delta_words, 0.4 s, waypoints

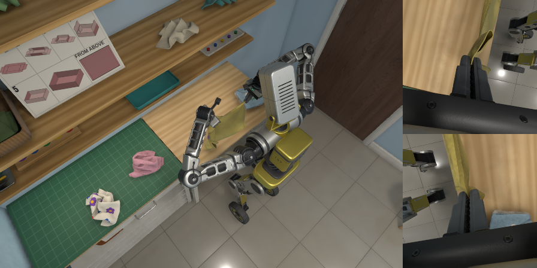R 231 1187 910, -32 94 -8, -64 -15 76, 4. L 33 1116 742, 22 86 45, 63 23 -74, 3. Base. Camera 2303, -2 86 50, 100 3 0

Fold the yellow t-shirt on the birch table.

R left 2 up 32 near 4 tipleft 3 close 3 L left 2 up 32 near 4 tipaway 3 cw 1 tipright 1 close 3 B500500501
